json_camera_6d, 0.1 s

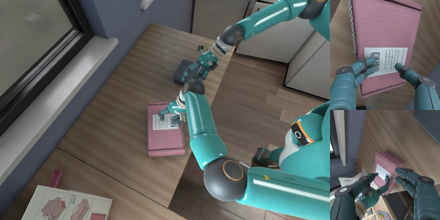R 100 -129 777, -62 60 51, 68 7 73, 44, tips 0 -31 145, 12 30 146, -12 30 146. L 19 39 800, -33 46 83, -94 -10 -32, 43, tips 0 31 145, 12 -29 146, -12 -29 146. Base. Camera 824, -4 -47 -88
{"right": {"position": [0.100, -0.129, 0.777], "rotation": [-0.397, -0.800, 0.450, 0.678, 0.075, 0.731], "gripper": 0.044, "thumb": [0.000, -0.031, 0.145], "index": [0.012, 0.030, 0.146], "middle": [-0.012, 0.030, 0.146]}, "left": {"position": [0.019, 0.039, 0.800], "rotation": [0.065, 0.884, -0.463, -0.941, -0.100, -0.323], "gripper": 0.043, "thumb": [0.000, 0.031, 0.145], "index": [0.012, -0.029, 0.146], "middle": [-0.012, -0.029, 0.146]}, "base": [0.000, 0.000, 0.000]}

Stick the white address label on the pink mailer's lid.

{"right": {"position": [0.100, -0.129, 0.777], "rotation": [-0.397, -0.800, 0.449, 0.677, 0.075, 0.732], "gripper": 0.044, "thumb": [0.000, -0.031, 0.145], "index": [0.012, 0.030, 0.146], "middle": [-0.012, 0.030, 0.146]}, "left": {"position": [0.019, 0.027, 0.768], "rotation": [0.064, 0.884, -0.463, -0.940, -0.102, -0.325], "gripper": 0.049, "thumb": [0.000, 0.031, 0.145], "index": [0.012, -0.034, 0.147], "middle": [-0.012, -0.035, 0.147]}, "base": [0.000, 0.000, 0.000]}
